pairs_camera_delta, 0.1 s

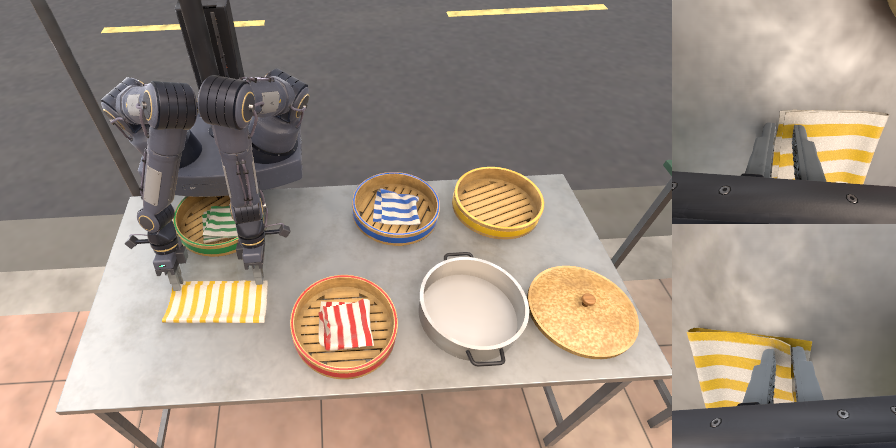R -437 164 1238, 5 83 55, -7 -55 84, 16. L -213 148 1246, 5 83 55, 7 55 -83, 16. Base. Camera 1796, -2 -65 -76

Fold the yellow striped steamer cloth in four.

R: position x=+0 y=-8 z=-2 rotation rx=-0.1 ry=+0.0 rz=+0.0 | L: position x=-1 y=-7 z=-2 rotation rx=+0.0 ry=+0.0 rz=+0.1 | base forward=+0 left=+0 turn_left=+0.0
